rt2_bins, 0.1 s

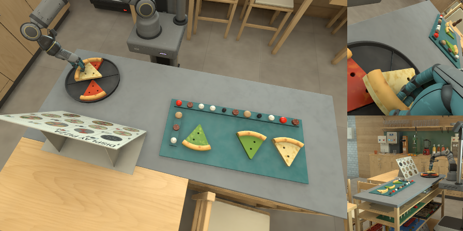R 439 -227 82, 0 -6 -100, 4 100 -6, 14, tips 13 26 104, 18 53 105, 4 54 105. Base. Camera 880 355 763, -40 -11 -91, -24 97 -1

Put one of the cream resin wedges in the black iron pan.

0 128 128 128 128 128 128 255 128 128 128 128 128 128 128 128 128 128 110 128
